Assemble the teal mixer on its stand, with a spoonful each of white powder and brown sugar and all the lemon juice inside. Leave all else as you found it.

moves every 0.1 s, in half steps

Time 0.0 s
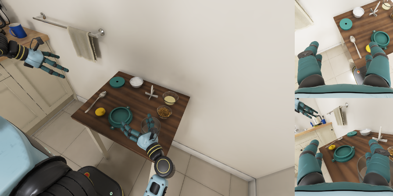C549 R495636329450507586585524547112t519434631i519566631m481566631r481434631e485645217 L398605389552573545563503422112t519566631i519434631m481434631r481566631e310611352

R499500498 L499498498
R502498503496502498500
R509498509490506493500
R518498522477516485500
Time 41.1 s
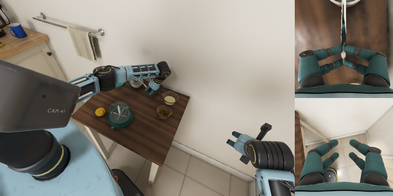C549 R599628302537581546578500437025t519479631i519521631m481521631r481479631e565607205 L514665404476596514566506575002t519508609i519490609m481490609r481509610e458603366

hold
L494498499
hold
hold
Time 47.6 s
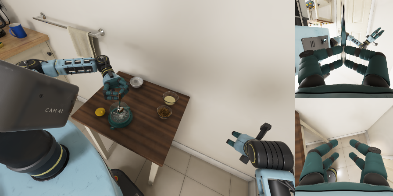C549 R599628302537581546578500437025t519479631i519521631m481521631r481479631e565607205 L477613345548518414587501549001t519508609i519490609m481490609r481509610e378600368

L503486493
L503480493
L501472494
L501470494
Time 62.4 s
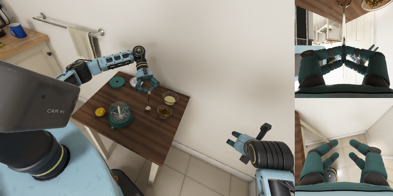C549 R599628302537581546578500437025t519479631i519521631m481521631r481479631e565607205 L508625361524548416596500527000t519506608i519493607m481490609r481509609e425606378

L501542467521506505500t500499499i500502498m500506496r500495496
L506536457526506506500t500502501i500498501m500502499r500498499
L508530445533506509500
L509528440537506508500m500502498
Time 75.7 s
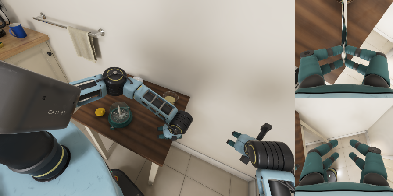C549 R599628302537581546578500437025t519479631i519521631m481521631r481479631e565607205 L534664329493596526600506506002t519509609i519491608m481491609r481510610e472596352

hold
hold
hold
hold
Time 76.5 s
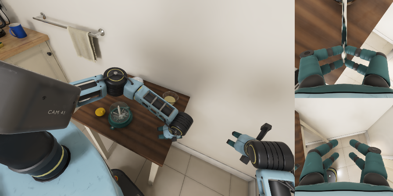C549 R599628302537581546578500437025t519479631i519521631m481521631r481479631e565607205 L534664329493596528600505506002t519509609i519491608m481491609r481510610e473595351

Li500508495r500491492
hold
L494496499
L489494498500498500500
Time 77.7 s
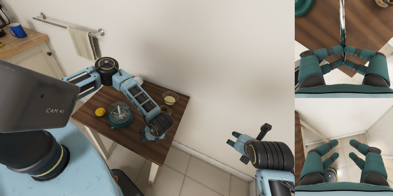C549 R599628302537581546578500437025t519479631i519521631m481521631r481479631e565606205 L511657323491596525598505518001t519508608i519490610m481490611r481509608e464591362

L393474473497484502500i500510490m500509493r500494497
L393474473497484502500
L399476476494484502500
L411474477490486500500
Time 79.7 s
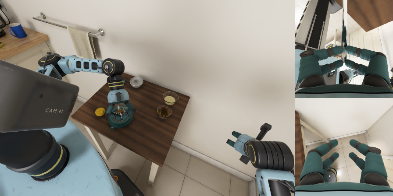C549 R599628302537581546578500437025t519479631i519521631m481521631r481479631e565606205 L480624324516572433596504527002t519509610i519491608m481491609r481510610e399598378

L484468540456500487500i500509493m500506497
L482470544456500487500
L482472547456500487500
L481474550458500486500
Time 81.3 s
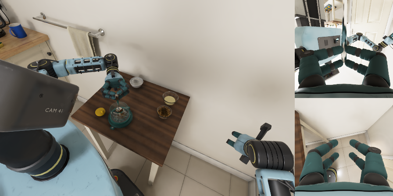C549 R599628302537581546578500437025t519479631i519521631m481521631r481479631e565606205 L474613344524518405597501525002t519509609i519491608m481491609r481510610e387603373

L499500498
L500500497
hold
hold
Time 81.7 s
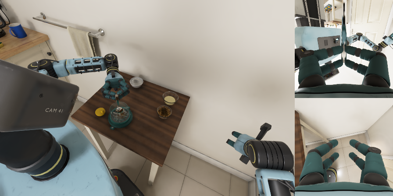C549 R599628302537581546578500437025t519479631i519521631m481521631r481479631e565606205 L474613344524518405597501525002t519509609i519491609m481491610r481509610e388603373

hold
L499492498
L499484498
L500470497502500499500
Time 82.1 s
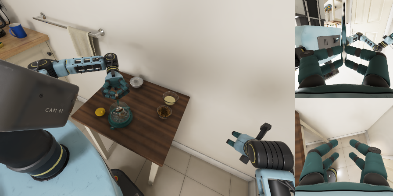C549 R599628302537581546578500437025t519479631i519521631m481521631r481479631e565606205 L474611344524518405597501525002t519509609i519491609m481491610r481509609e388602373

L504460492504502499500
L512458486511506502500
L521464478520512503500
L528478470528516505500e555492522
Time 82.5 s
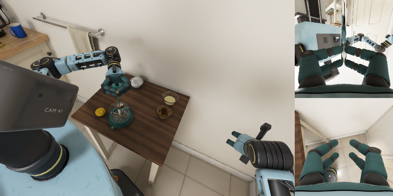C549 R599628302537581546578500437025t519479631i519521631m481521631r481479631e565606205 L477605341520526405598500520002t519509609i519491609m481490610r481509609e391601375

L533488464533520506500e566488524
L534498461538522505500
L532502462540522504500
L528508463541522503500
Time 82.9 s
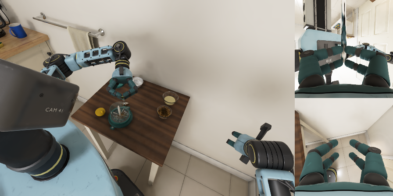C549 R599628302537581546578500437025t519479631i519521631m481521631r481479631e565606205 L483605335506547412600500507002t519509609i519491609m481490610r481509609e403599379

L525510465540522501500
L520514466540522498500
L517516468540520498500
L514520471539520497500
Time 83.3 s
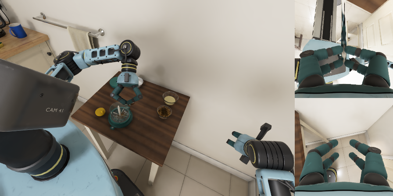C549 R599628302537581546578500437025t519479631i519521631m481521631r481479631e565606205 L486609330495567426600500494002t519509609i519491609m481490610r481509609e415596380

L512522475541522496500
L509524479540522494500
L507526483539522492500
L505528487537522491500
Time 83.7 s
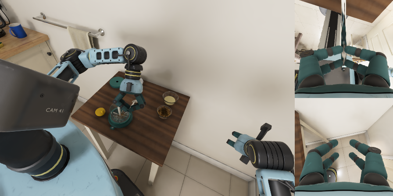C549 R599628302537581546578500437025t519479631i519521631m481521631r481479631e565606205 L488614327489583445598500480002t519509609i519491609m481490610r481509609e424592380

L502530489539522490500
L503532493539522490500
L500534497540522487500
L500536503538522485500
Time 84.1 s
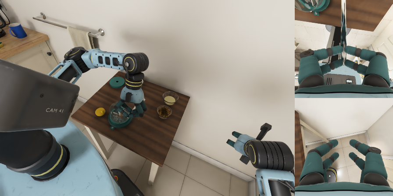C549 R599628302537581546578500437025t519479631i519521631m481521631r481479631e565606205 L489620326489594468594500467002t519509609i519491609m481490610r481509609e430589379

L500538507537522483500t500495497i500510491m500508495r500493494e512486496
L501538512537522483500e512488496
L502538516534522483500e505488497
Re500504503 L503534518533522484500e500494497
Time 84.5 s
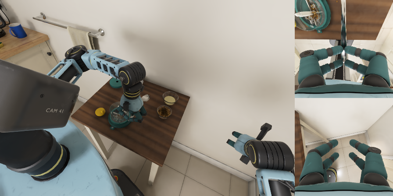C549 R599628302537581546578500437025t519479631i519521631m481521631r481479631e565606205 L490627329496599490589499454002t519509609i519491609m481491610r481509609e432587379

L503532518528518485500
L502524513522514487500
L500518510515510490500
hold
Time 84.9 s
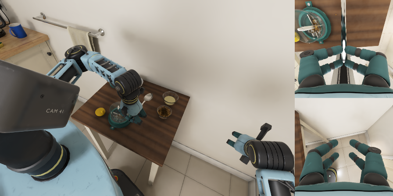C549 R599628302537581546578500437025t519479631i519521631m481521631r481479631e565607205 L491631332502600503584499446002t519509609i519491609m481491610r481509609e431587379

L497502502503502498500
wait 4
L497500500
hold
hold
B499503500
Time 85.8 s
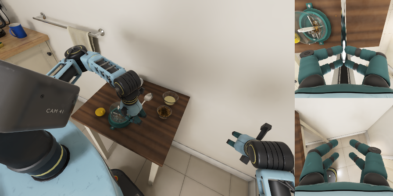C549 R599628302537581546578500437025t519479631i519521631m481521631r481479631e565607205 L491632332503600504584500446002t519509609i519491609m481491610r481509609e431587379

B497510500
B494521500
L491498504 B492533500
B489544499
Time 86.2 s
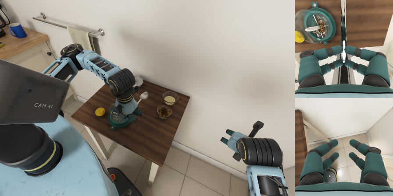C549 R592628305537581546578500437025t519479631i519521631m481521631r481479631e558607209 L484632335503600504584500446002t519509609i519491609m481491610r481509609e423587383

B486552499
B485557500
B484561500
B483563499
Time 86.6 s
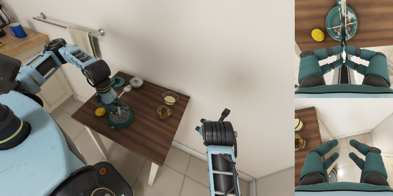C549 R569628317537581546578500437025t519479631i519521631m481521631r481479631e536607220 L461632347503600504584500446002t519509609i519491609m481491610r481509609e401587394

B483563499
B484561500
Lt500496498i500510490m500508494r500493495 B485557500
B487550499
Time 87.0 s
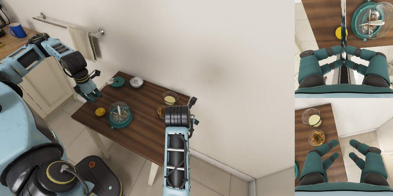C549 R545628330537581546578500437025t519479631i519521631m481521631r481479631e511607232 L436632360503600504584499446002t519509609i519491609m481491610r481509609e377587407

B489542499
B491532500
B494521500
B498509500
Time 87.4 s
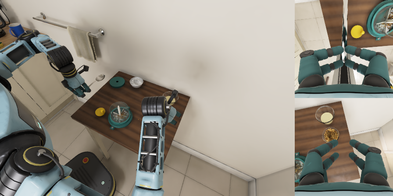C549 R531628337538581546577500437025t519479631i519521631m481521631r481479631e498607239 L422632367503600503584499446001t519509610i519492607m481492609r481510610e364587414

Lt500494495i500508493m500506496r500491493
hold
hold
hold
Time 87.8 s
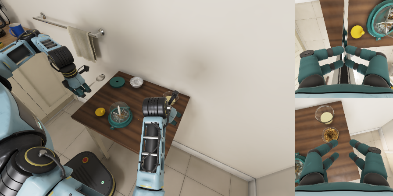C549 R532628336537581546577500437025t519479631i519521631m481521631r481479631e497607239 L424632367503600504584500446001t519510610i519492607m481492608r481510610e364587414

Li500507494m500505497
hold
hold
L496502498
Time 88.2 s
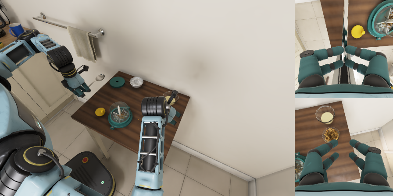C549 R532628336537581546577500437025t519479631i519521631m481521631r481479631e497607239 L423632367503600504584499446001t519509610i519492607m481492608r481510610e364587414

L493508497
L489522495503500500500i500507495m500505498r500491492
L487536495
L483556493504500502500
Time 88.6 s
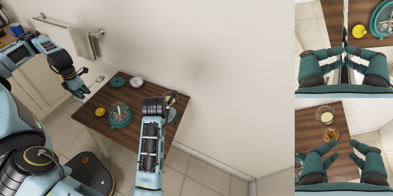C549 R532628336537581546577500437025t519479631i519521631m481521631r481479631e497607239 L422635366503600504584500446001t519509610i519492607m481491609r481510610e363589414

L480570492
L479586491504500502500
L479596491504500502500
L481600491504498502500i500505497m500509492r500493495
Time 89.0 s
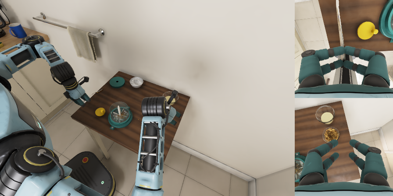C549 R532628336537581546577500437025t519479631i519521631m481521631r481479631e497607239 L419649365501600507584503446000t519506607i519495606m481493609r481505606e363595414

L483596493504500502500t500496498m500507494r500496498
L487584495504500502500m500506495r500497499
L490554497i500505498
Lm500506496r500496499
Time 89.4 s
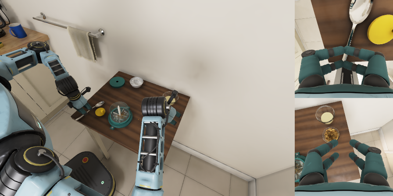C549 R532628336537581546577500437025t519479631i519521631m481521631r481479631e497607239 L417664364499600509584506446000t519506607i519494606m481494608r481505605e363602413

hold
hold
Lt500500501i500500501m500501499r500501502
Li500499501m500500499r500502501
